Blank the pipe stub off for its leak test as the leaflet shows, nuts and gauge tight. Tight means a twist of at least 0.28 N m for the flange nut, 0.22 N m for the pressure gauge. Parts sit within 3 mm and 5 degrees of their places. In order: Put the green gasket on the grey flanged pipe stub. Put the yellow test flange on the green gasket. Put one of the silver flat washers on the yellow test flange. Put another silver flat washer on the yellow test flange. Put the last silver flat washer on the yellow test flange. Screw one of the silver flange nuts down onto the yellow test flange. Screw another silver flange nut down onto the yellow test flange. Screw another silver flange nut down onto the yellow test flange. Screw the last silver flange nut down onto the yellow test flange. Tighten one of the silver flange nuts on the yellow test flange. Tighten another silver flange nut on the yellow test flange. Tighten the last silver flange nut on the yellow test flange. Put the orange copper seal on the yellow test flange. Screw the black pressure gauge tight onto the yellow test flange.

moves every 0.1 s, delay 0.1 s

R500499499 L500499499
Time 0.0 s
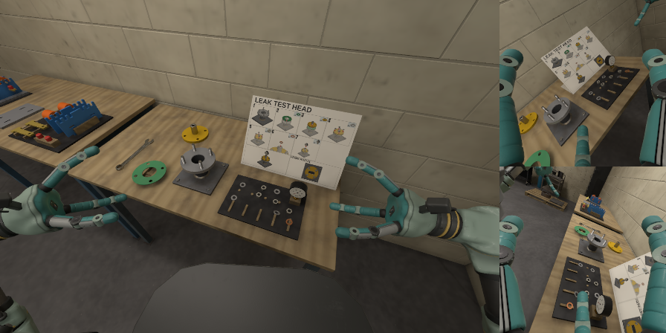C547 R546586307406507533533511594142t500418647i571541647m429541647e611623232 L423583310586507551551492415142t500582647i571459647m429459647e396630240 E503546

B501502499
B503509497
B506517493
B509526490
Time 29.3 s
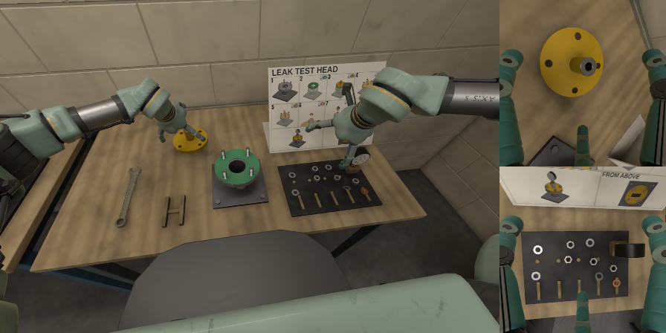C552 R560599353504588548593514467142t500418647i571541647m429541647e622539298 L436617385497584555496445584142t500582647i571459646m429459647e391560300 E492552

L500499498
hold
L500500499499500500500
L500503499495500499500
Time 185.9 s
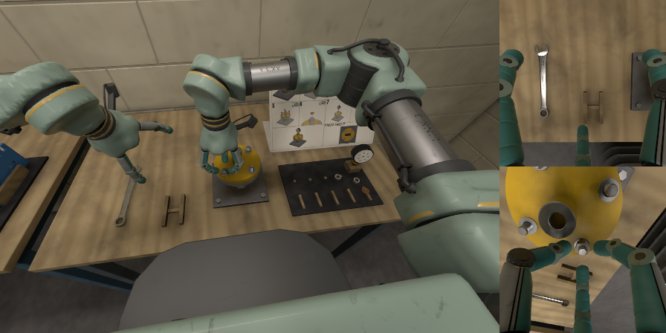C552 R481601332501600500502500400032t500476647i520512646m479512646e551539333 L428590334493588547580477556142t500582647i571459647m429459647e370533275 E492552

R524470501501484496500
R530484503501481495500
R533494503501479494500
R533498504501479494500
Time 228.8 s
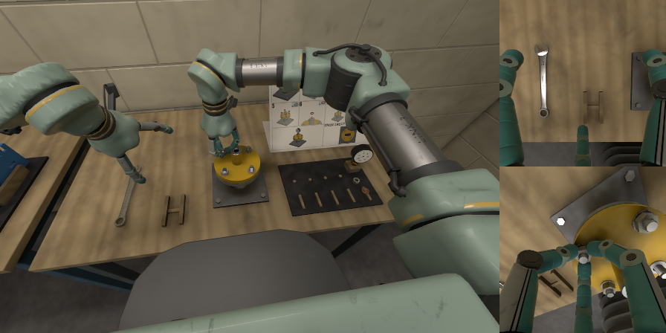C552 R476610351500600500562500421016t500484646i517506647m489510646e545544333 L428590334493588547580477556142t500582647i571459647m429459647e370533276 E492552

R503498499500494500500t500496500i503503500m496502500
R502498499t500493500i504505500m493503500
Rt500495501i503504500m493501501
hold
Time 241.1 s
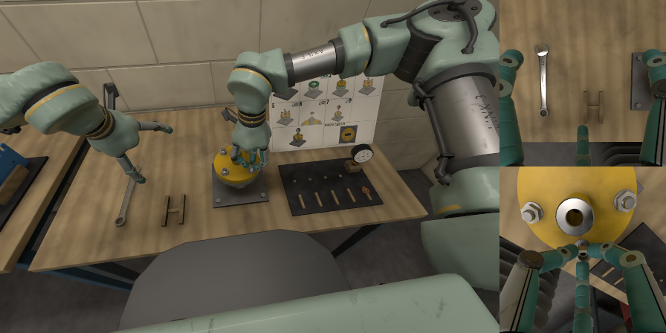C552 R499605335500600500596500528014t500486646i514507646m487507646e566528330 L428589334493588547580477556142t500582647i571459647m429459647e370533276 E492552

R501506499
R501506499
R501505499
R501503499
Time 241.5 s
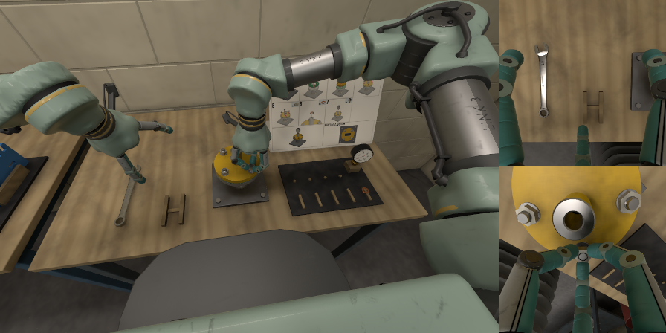C552 R499608335500600500596500528014t500486646i513507646m487507646e566530330 L428589334493588547580477556142t500582647i571459647m429459647e369533276 E492552

R501499499
hold
hold
hold
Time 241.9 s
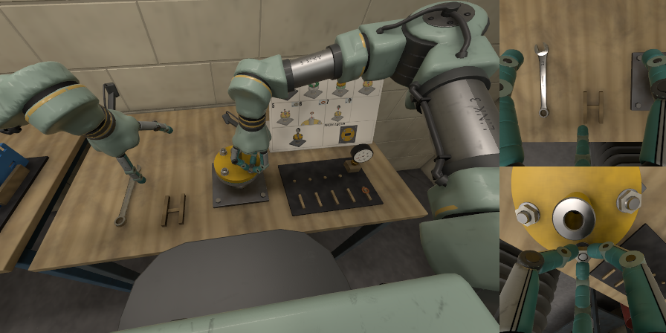C552 R499608335500600500596500528014t500486646i513507646m487507646e566530330 L428589334493588547580477556142t500582647i571459647m429459647e370533276 E492552

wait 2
R501499500500507500500
R501499500500515500500
R500499500500520500500
R500499500500520500500
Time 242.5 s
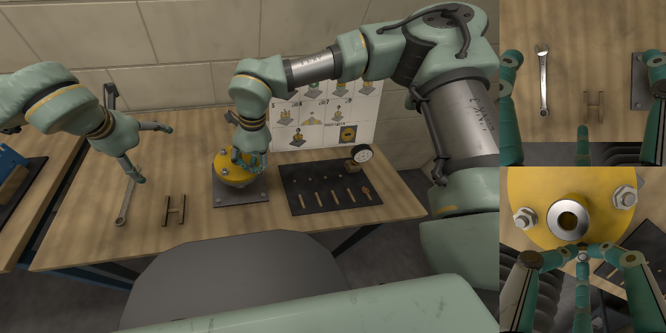C552 R499608335500600500599500514014t500485646i513507646m487507646e566530330 L428589334493588547580477556142t500582647i571459647m429459647e370533276 E492552

R500499500500513500500
hold
hold
hold
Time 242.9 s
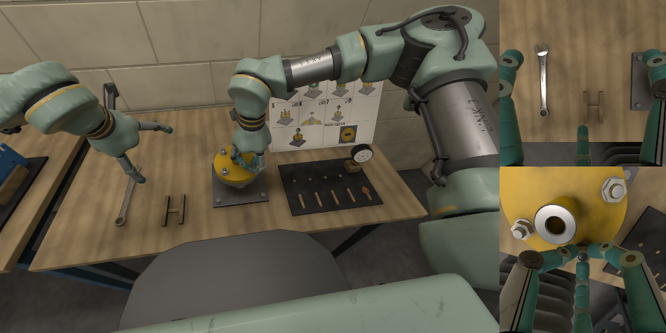C552 R499608335500600500600500502014t500485646i513507646m487507646e566531330 L428589334493588547580477556142t500582647i571459647m429459647e370533276 E492552

R501500499t500505498i493496496m507496497
R501500499501498501500t500499500i499500500m501500500
R501500499501493501500t500498500i501501500m499501500
R500501499500487501500t500497500i502501500m498501500
R497501498500483500500t500497500i503501500m497502500
R492500496500481500500t500496500i505502500m496502500
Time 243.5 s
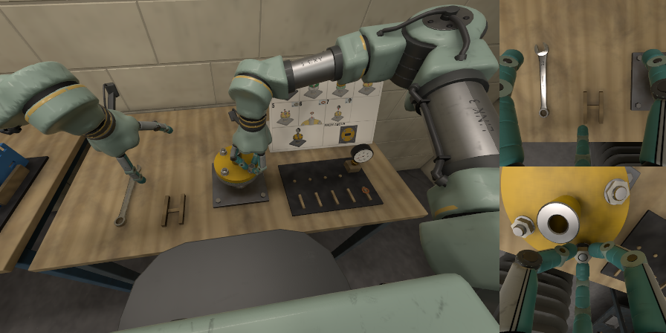C552 R499608335500600500599500512019t500483646i515509647m485509647e566531330 L428589334493588547580477556142t500582647i571459647m429459647e370533276 E492552

R487499493500480500500i503502500m496502500
R487499491500480500500t500498500i502502500m498501500
R499499491500486500500
R515499493t500499500
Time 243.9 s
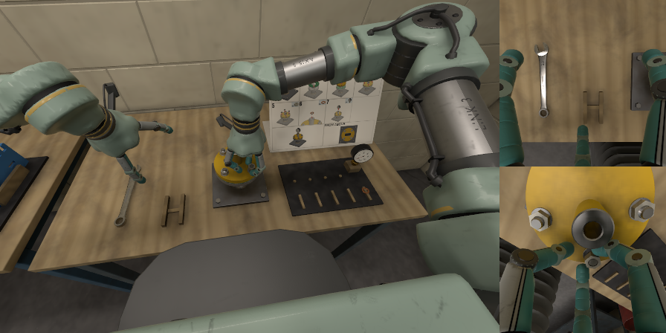C552 R494608333500600500593500536027t500479646i519511647m481511647e562530330 L428589334493588547580477556142t500582647i571459647m429459647e370533276 E492552

R526499495
R528499498
R519499506500500500500i494501499
R505499516i492501498
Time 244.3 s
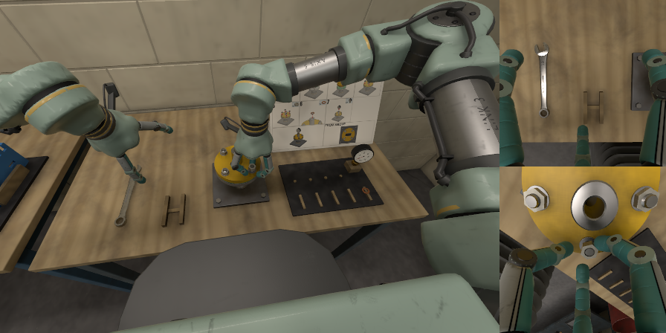C552 R502608332500600500592500539030t500478646i523511648m481511647e571529329 L428589334493588547580477556142t500582647i571459647m429459647e370533275 E492552

R493499523i497500499
R487499524
R486500512t500505499i501500500
R485500495t500505499
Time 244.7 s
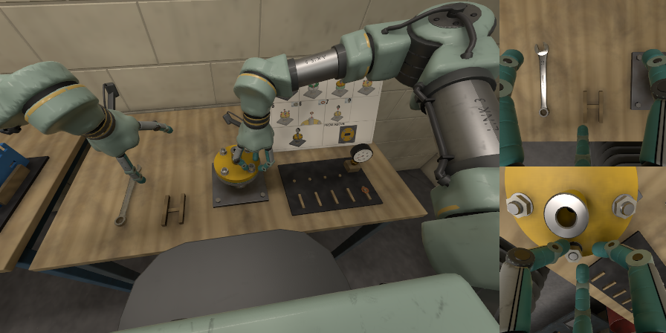C552 R500608340500600500592500540028t500476647i518511646m481511647e566530330 L428589334493588547580476556142t500582647i571459647m429459647e370533276 E492552

R485499480t500501500
R486498475
R498498478m500494499
R511498486m502493498
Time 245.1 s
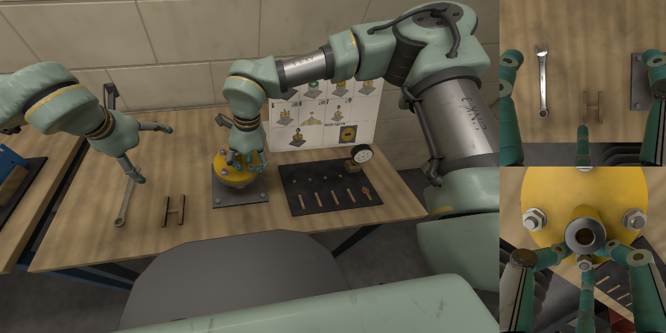C552 R494608334500600500592500540030t500479647i519511646m479515648e562530330 L428589334493588547580477556142t500582647i571459647m429459647e369533275 E492552

R524499494m501496499
R528500498i498501500m499498500
R520500507i495502499
R507500515i492501498
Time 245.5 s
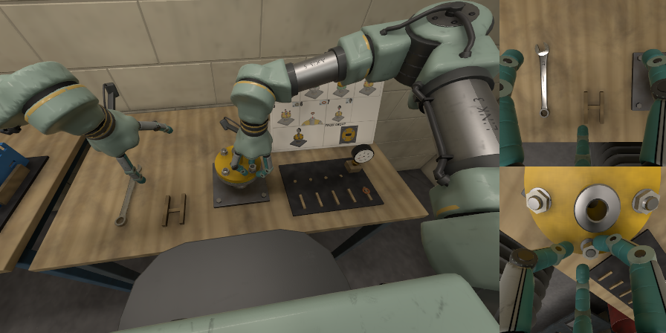C552 R502609332500600500592500540030t500478647i524511648m481510646e571530329 L428589334493588547580476556142t500582647i571459647m429459647e370533275 E492552

R494499523i496500499
R488499524i499501500
R485500512
R484500495t500505498
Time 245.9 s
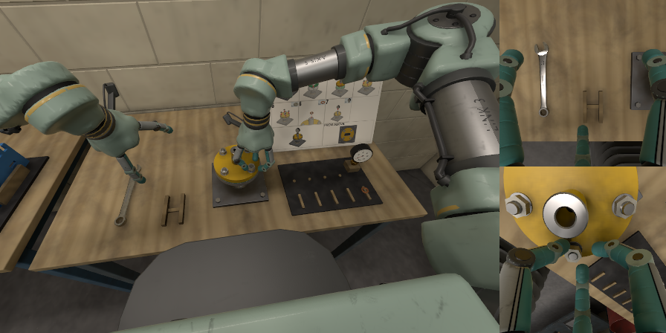C552 R500609340500600500592500540029t500476647i518511646m481510646e566530331 L428589334493588547580476556142t500582647i571459647m429459647e370533276 E492552

R484499480t500501499
R487498475m500497500
R498498478
R512498486m503492498
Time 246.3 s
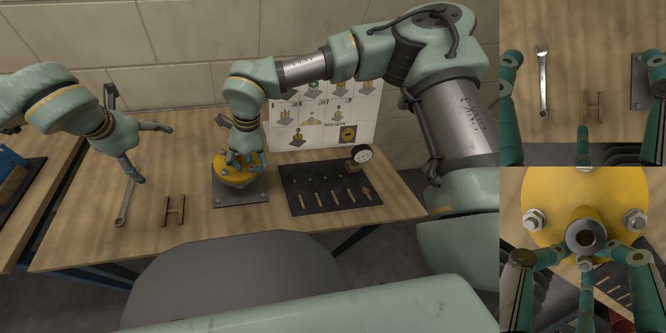C552 R494609334500600500592500540030t500478646i519511646m479515648e562530330 L428589334493588547580477556142t500582647i571459647m429459647e369533275 E492552

R524499494m501497499
R528500498m500499500
R520500507i495502499
R507499515i493501499
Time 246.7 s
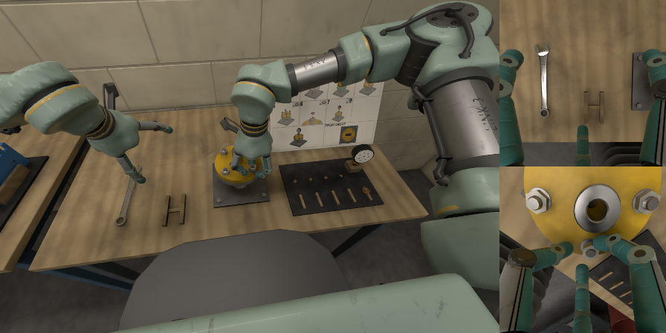C552 R502609332500600500592500540030t500478646i524511647m481510646e571530329 L428589334493588547580476556142t500582647i571459647m429459647e370533275 E492552

R494498523i496501500m500501500
R488499524t500502500i499501500
R485500512t500506499
R484500495t500505499
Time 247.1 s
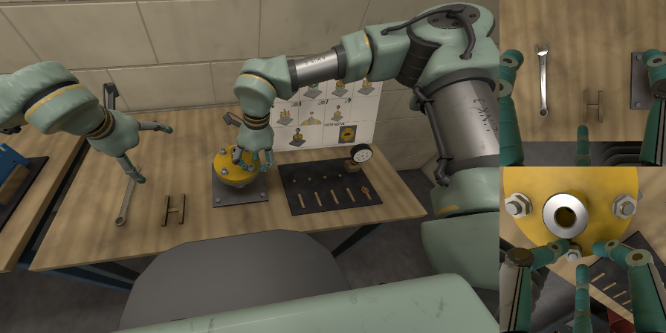C552 R500609339499600500592500540030t500474647i518511647m481511647e568530330 L428589334493588547580477556142t500582647i571459647m429459647e369533276 E492552

R484499480t500501500
R487498475m500497500
R498498478m501494499
R512498486m503492498
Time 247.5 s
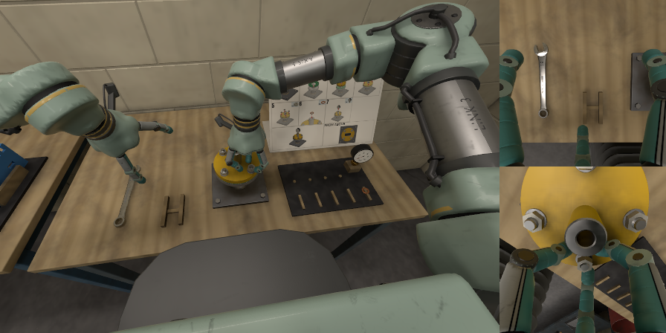C552 R494609334500600500592500540030t500479647i519511647m479515648e562530330 L428589334493588547580477556142t500582647i571459647m429459647e369533275 E492552

R525499494m501496499
R528500499m500498500
R520500507i495502500
R507499515i493501499
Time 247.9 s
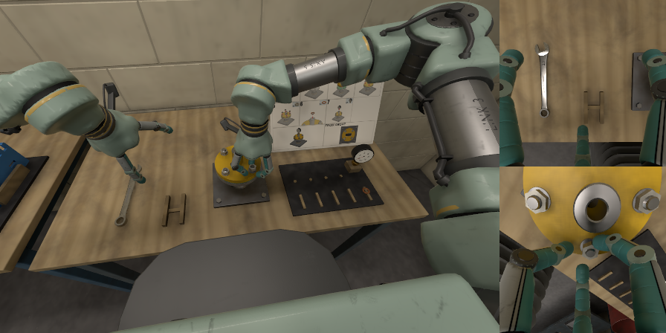C552 R502609332500600500592500540030t500479647i524510648m481510646e571530329 L428589334493588547580476556142t500582647i571459647m429459647e370533275 E492552

R494498523i496501499
R487499524t500502499i499501499
R485500512t500506498i500501500
R484500494t500505498
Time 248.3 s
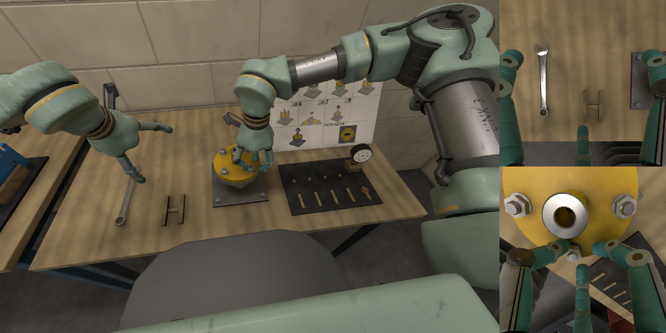C552 R500609340500600500592500540028t500476647i518511646m481511646e566531331 L428589334493588547580476556142t500582647i571459647m429459647e370533276 E492552

R485499480t500501499
R487498476m499497500
R498498479t500499500m500494499
R511498486m502492499
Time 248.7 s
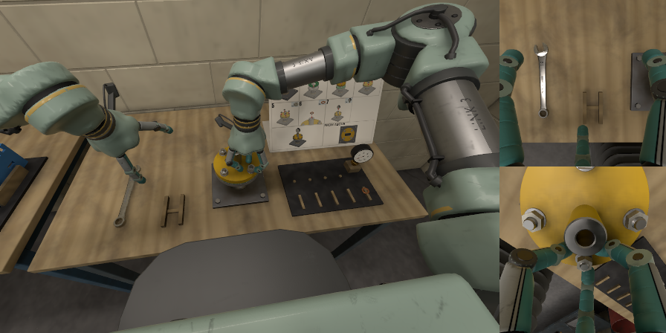C552 R495609334500600500592500540030t500479646i519511647m479515648e562530330 L428589334493588547580477556142t500582647i571459647m429459647e369533275 E492552

R524499493m501496499
R528500496m500498500
R523500497i495502499
R513500497i492501498m500501500
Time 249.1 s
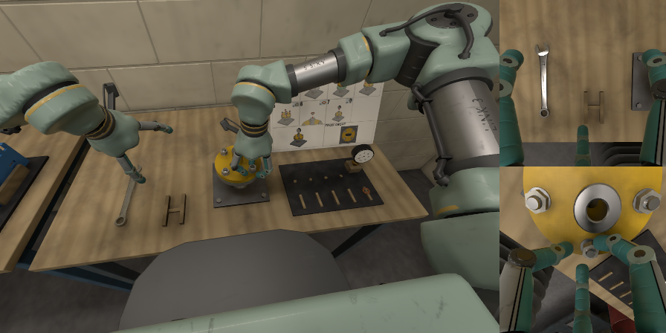C552 R502609332500600500592500540030t500478646i524511648m481510647e571530329 L428589334493588547580476556142t500582647i571459647m429459647e370533275 E492552

Ri496500499
Ri499501500
hold
hold
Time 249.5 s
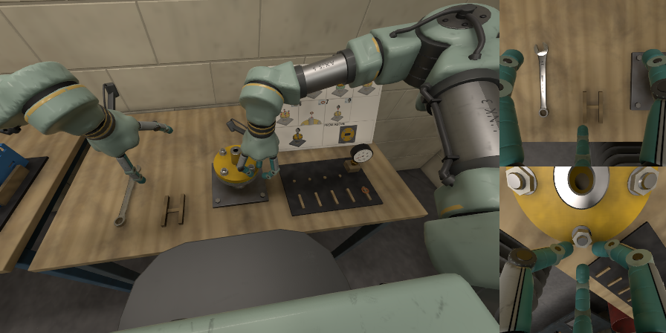C552 R503609332499600500592500540027t500478646i519511646m481511647e571530329 L428589334493588547580477556142t500582647i571459647m429459647e369533276 E492552

hold
R499498508
R495498517
R491498524
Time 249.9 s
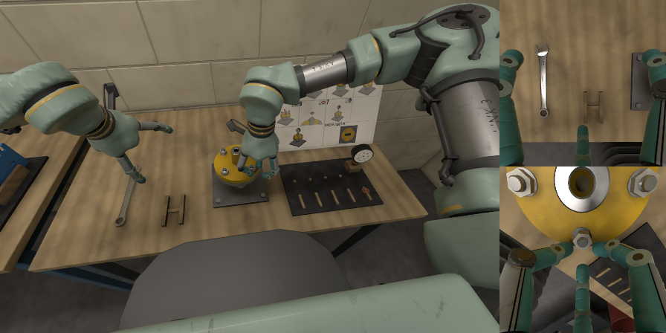C552 R503609333500600500592500540028t500478646i519511647m481511647e570530329 L428589334493588547580477556142t500582647i571459647m429459647e369533276 E492552

R488499524t500501500
R487500512t500505499
R485500494t500505499
R484498480t500501500
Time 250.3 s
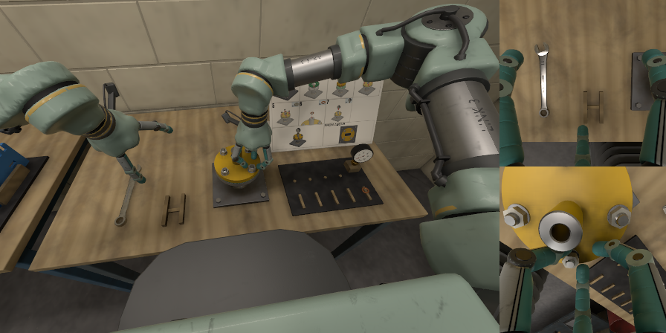C552 R498609340500600500592500540028t500478647i519511647m481511647e565531330 L428589334493588547580477556142t500582647i571459647m429459647e370533275 E492552

R486498475
R498498479500500500500m498491500
R512499486m502490499
R525499494m501497499
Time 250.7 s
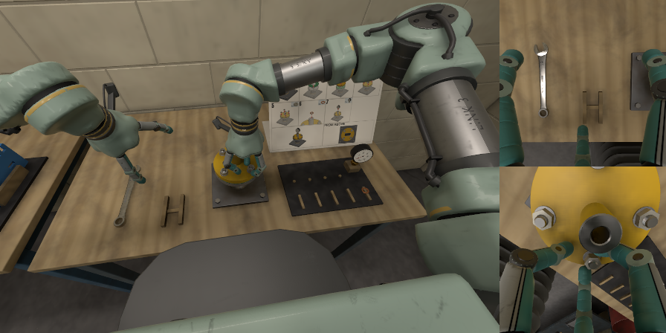C552 R495609333500600500592500540029t500478647i519511647m480512647e564530331 L428589334493588547580477556142t500582647i571459647m429459647e370533276 E492552

R528500498m501500500
R520500507i495502499
R507499515i492501498m500501500
R494498523i496500499
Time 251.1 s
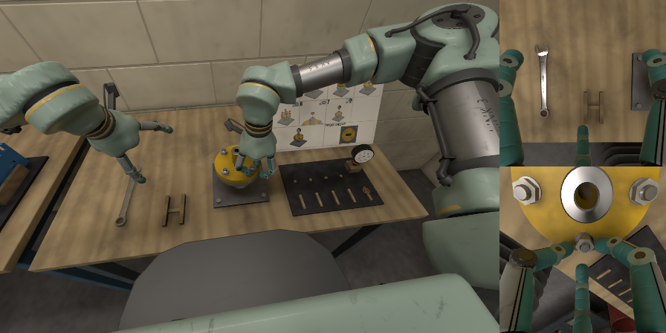C552 R503609333500600500592500540029t500478647i521510647m481510647e570530329 L428589334493588547580477556142t500582647i571459647m429459647e369533276 E492552

R488498524i499501500
R485500512t500506498
R484500494t500505498
R484499480
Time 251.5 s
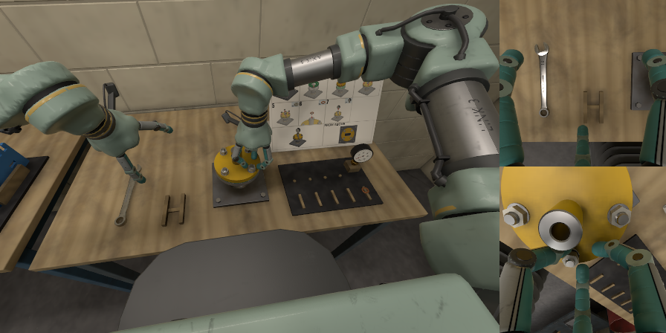C552 R499609340500600500592500539028t500478647i518511646m481511647e565531330 L428590334493588547580477556142t500582647i571459647m429459647e370533276 E492552

R487498476t500499500
R498498479m501494499
R512498486m503492498
R525499493m501497499
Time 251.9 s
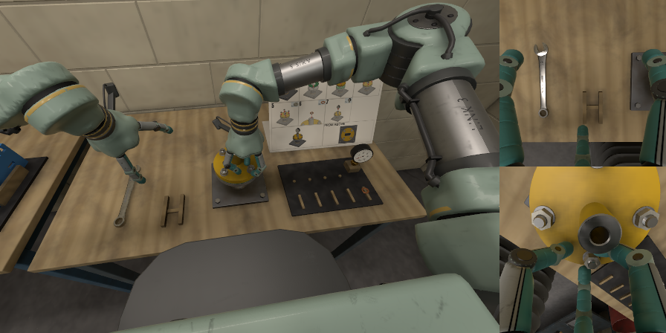C552 R495609333500600500592500540029t500478646i519511647m481513647e564530331 L428589334493588547580477556142t500582647i571459647m429459647e369533276 E492552

R528500498
R520500507i495502499
R507499516i492501498
R494498523i496501499
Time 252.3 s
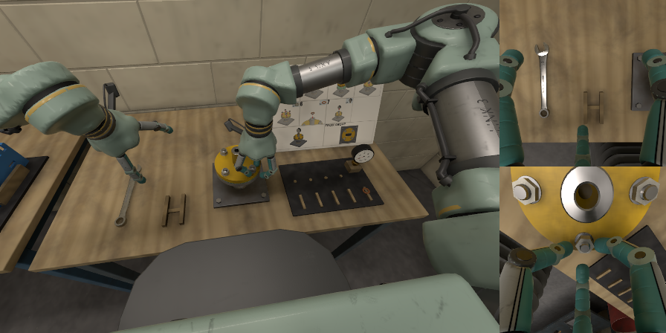C552 R503609333500600500592500540029t500477646i521510647m481510646e570530329 L428589334493588547580477556142t500582647i571459647m429459647e370533275 E492552

R487499524t500502500i499501500
R485500512t500507499
R484500494t500506499
R485498480t500502499
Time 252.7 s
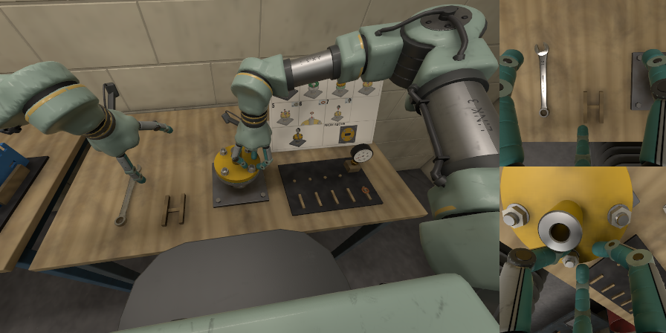C552 R499609340500600500592500539028t500478647i519511646m481511646e565531330 L428590334493588547580477556142t500582647i571459647m429459647e370533276 E492552

R487498475t500499499m499498500
R498498478t500499500m500494500
R511498486m502493499
R524499494m501496499
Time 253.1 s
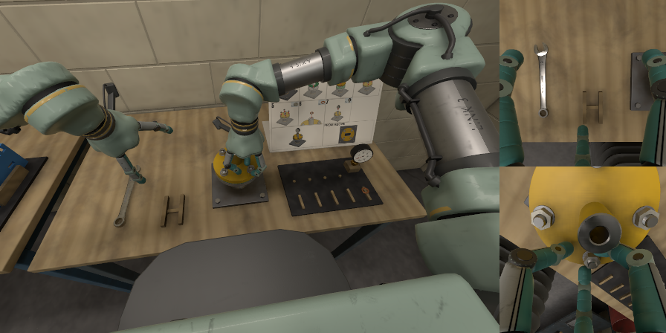C552 R495609333500600500592500540029t500478646i520511647m481513647e564530331 L428589334493588547580477556142t500582647i571459647m429459647e369533276 E492552

R528500498m500498500
R520500507i495502499
R507499515i492501498
R494498523i496501499
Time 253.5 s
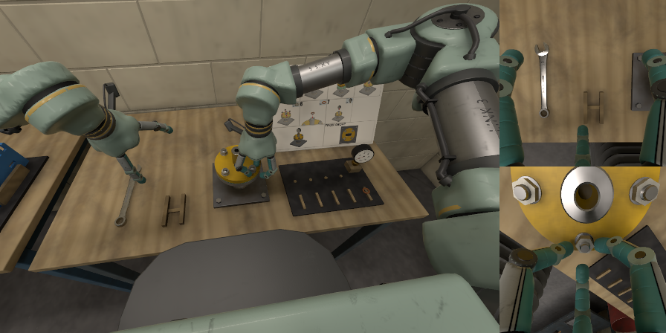C552 R503609333500600500592500540029t500478647i521510647m481511647e570530329 L428589334493588547580477556142t500582647i571459647m429459647e370533275 E492552

R488499524i499501500
R485500513t500506498
R484500495t500505498
R484498480t500501500
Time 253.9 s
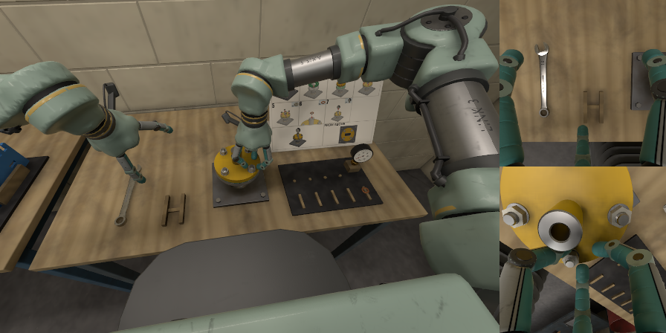C552 R499609340500600500592500540028t500478646i519511646m481511647e565531330 L428590334493588547580477556142t500582647i571459647m429459647e370533276 E492552

R487498475
R498498478m500494499
R512499486m502492498
R524499493m501496499
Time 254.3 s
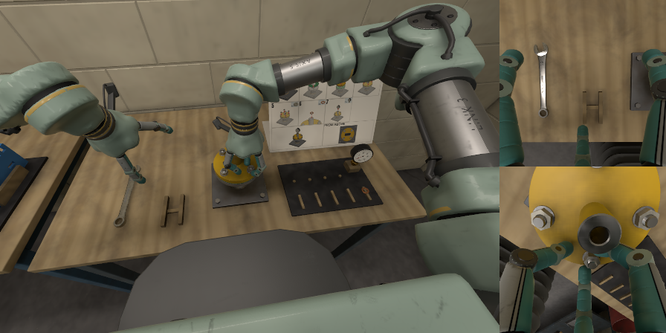C552 R495609333500600500592500540028t500478647i519511646m481513647e564530331 L428589334493588547580477556142t500582647i571459647m429459647e369533276 E492552

R528500498m500498500
R520500507i494505500
R508499515i490505499m500501500
R494498523i496501499
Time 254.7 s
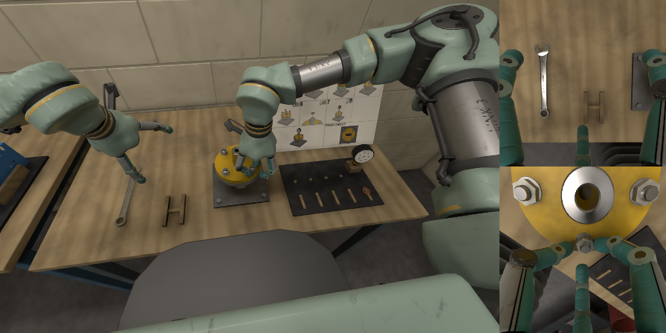C552 R503609333500600500592500540029t500478647i520511647m481510646e570530329 L428589334493588547580477556142t500582647i571459647m429459647e370533276 E492552

R489498524i499499500
R491499514t500506498i501499500
R495500496500499500500t500505498
R498500485500492500500t500501499
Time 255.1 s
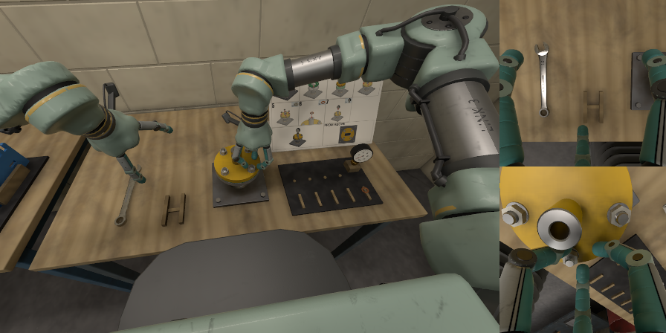C552 R500609340500600500592500540028t500478647i519511647m481511646e567531330 L428590334493588547580477556142t500582647i571459647m429459647e370533276 E492552

R500499484501482501500
R500499489501464500500
R501499495500452500500
R500499498500461500500
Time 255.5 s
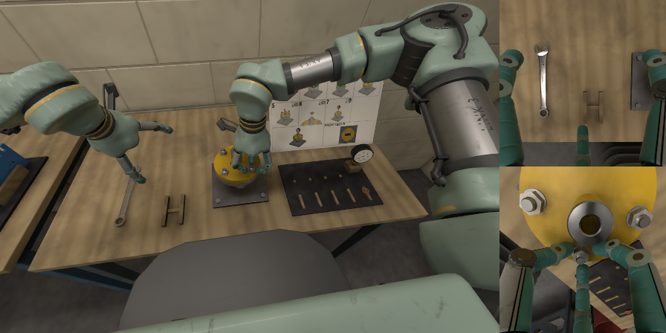C552 R499610335500600501576500565028t500478646i519511647m481511646e565529330 L428589334493588547580477556142t500582647i571459647m429459647e369533276 E492552

hold
R501499499500495500500
hold
hold
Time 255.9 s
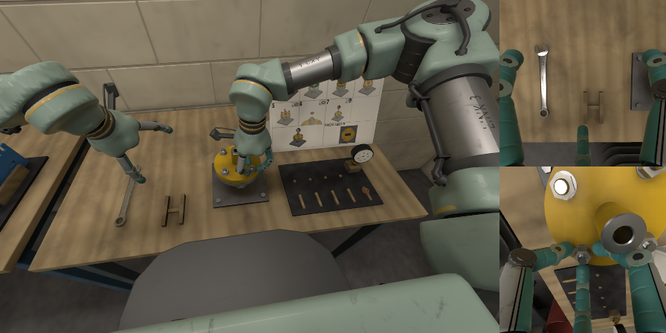C552 R499610335500600500557500582028t500478646i519511647m481511646e566528330 L428589334493588547580477556142t500582647i571459647m429459647e370533275 E492552

R501499499500516500500
R501499499500531500500
R501499499500542500500
R501499498500541500500
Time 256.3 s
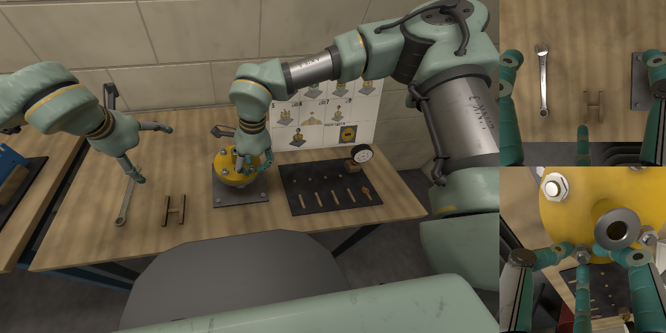C552 R499610335500600500574500567028t500478646i519511647m481511646e566530330 L428589334493588547580477556142t500582647i571459647m429459647e370533276 E492552

R504498496500529501500
R508498493
R513498490e511497497
R514498491
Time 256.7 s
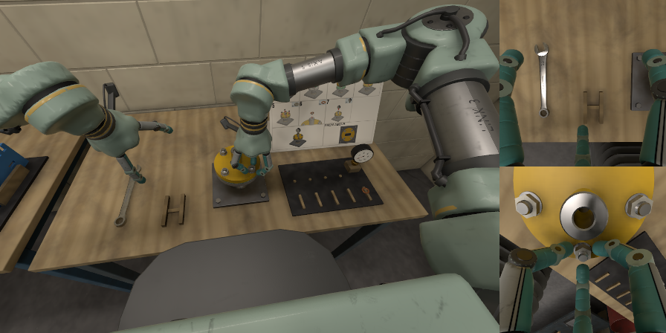C552 R500609334499600500592501539028t500478646i519511647m481511646e569530330 L428589334493588547580477556142t500582647i571459647m429459647e370533275 E492552

R508498501
R499499514
R492499523
R489499523t500502500
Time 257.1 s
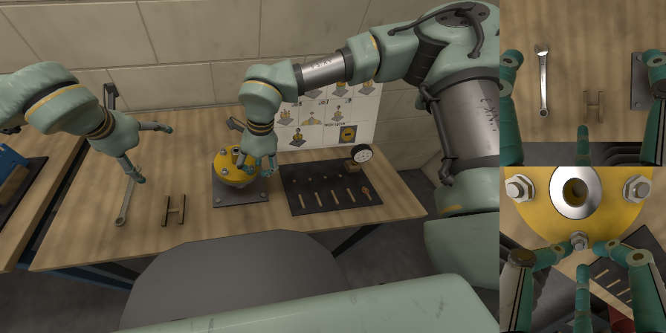C552 R502609335499600500592501540030t500475647i519511647m481511646e569530330 L428589334493588547580477556142t500582647i571459647m429459647e369533276 E492552

R487499512
R485500493t500504499
R484499480t500501500
R486498476m500497500
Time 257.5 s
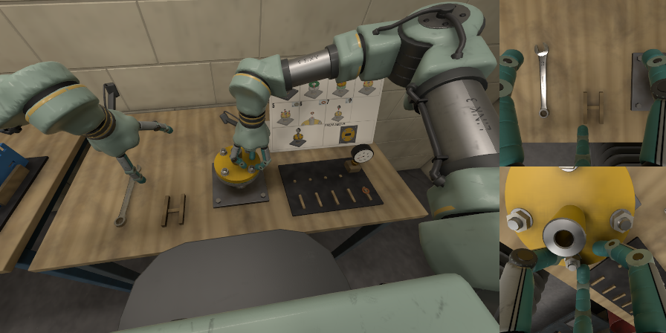C552 R497609338500600500592500540030t500479646i519511647m481516647e564530330 L428590334493588547580477556142t500582647i571459647m429459647e370533275 E492552

R498498480t500499500m502494499
R512498487m502493499
R525499494m501498500
R528499498
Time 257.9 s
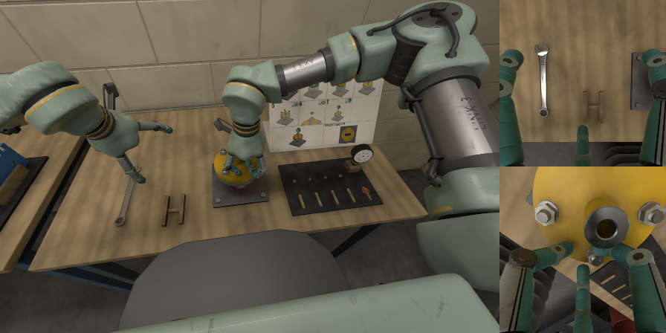C552 R498609332499600500592500540030t500478647i523510647m481511647e567530330 L428589334493588547580476556142t500582647i571459647m429459647e370533276 E492552

R519499506i494501499
R506499515i492501498
R493499523i497500499
R489499523i499500500
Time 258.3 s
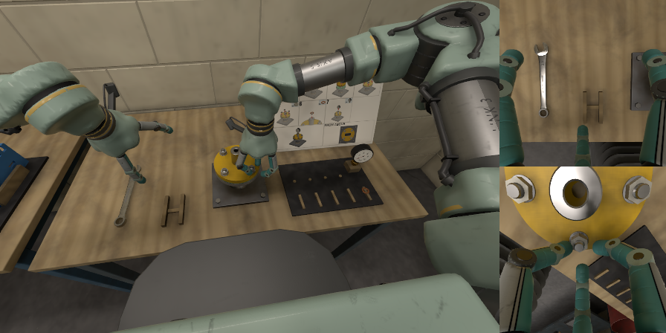C552 R502609334499600500592501540029t500476647i519511647m481510647e570530329 L428589334493588547580477556142t500582647i571459647m429459647e369533276 E492552

R491499513t500506498i501500500
R496500496500499500500t500505499
R499500485500492500500t500501500
R500499484501482500500
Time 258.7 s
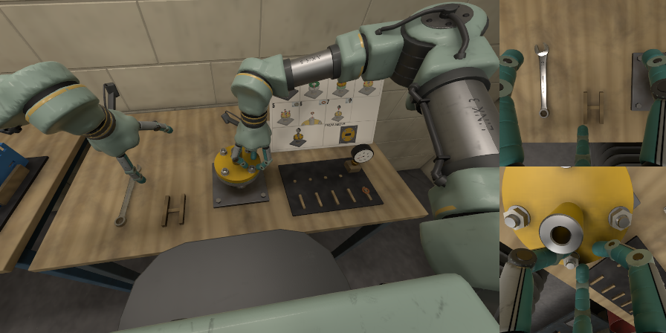C552 R499610338500600499591501541027t500479646i519511646m481510647e567530329 L428590334493588547580477556142t500582647i571459647m429459647e370533275 E492552

R500499489501464500500
R500499495500452500500
R500499499500461500500
hold
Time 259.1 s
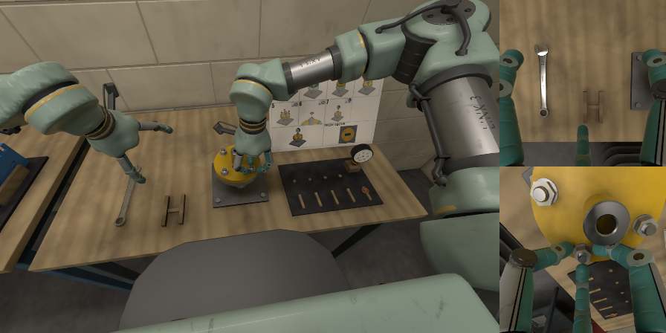C552 R499610335500600500564500577028t500478647i519511646m481510647e565528330 L428589334493588547580477556142t500582647i571459647m429459647e370533276 E492552

R501499499500495500500
hold
hold
hold
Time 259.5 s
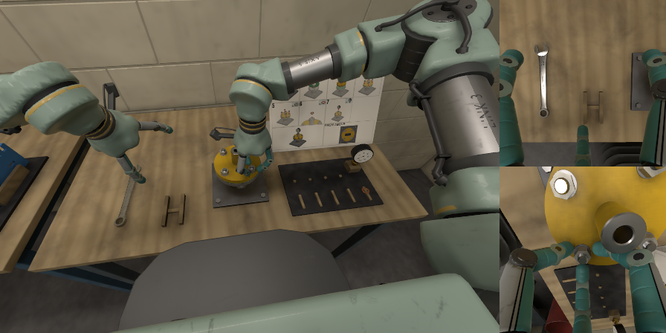C552 R499610335500600500557500582028t500478647i519511646m481510647e565528330 L428589334493588547580477556142t500582647i571459647m429459647e370533276 E492552

hold
Rt500505500i496498500m505498500
hold
Rt500505500i496498500m505497500
Rt500505500i496498500m505497499
